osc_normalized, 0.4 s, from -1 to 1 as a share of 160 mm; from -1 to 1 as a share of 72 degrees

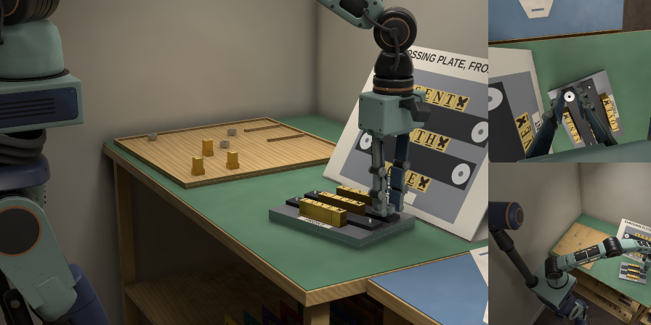R 499 -457 56, -1 0 -100, -99 -17 0, 27. Base. Camera -292 -1476 498, 44 85 -28, 89 -46 -2

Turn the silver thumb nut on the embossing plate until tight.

[-0.001, -0.001, -0.002, -0.005, 0.003, -0.709, 1.00, 0.000, 0.000, 0.000]
